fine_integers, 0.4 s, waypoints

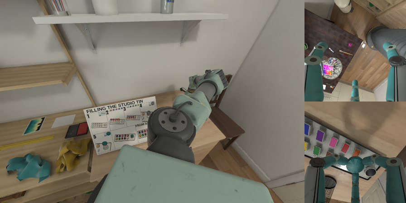R -73 -786 60, 1 0 -100, -91 -42 -1, 37, tips 0 -27 132, 23 13 132, -22 14 132. L 398 389 466, 0 0 -100, 0 -100 0, 142, tips 0 82 147, 71 -41 147, -71 -41 147. Base. Head -74 42. Camera 44 -82 685, 20 -71 -67, -96 -27 0
-7273,-78613,6002,-26432,16912,-105,3717,0,-2673,13236,2336,1348,13246,-2226,1354,13199,39756,38947,46593,31411,-2,-31,14210,0,8201,14657,7108,-4104,14654,-7109,-4102,14654,0,0,0,-12996,7337

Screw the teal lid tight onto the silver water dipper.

-13782,-79881,5227,-26702,16596,9,2265,0,-2302,13038,1778,1000,12936,-1763,1103,13000,39773,38934,46606,31415,-1,-23,14210,0,8202,14656,7109,-4104,14653,-7109,-4102,14653,5,-2,1,-12994,7337
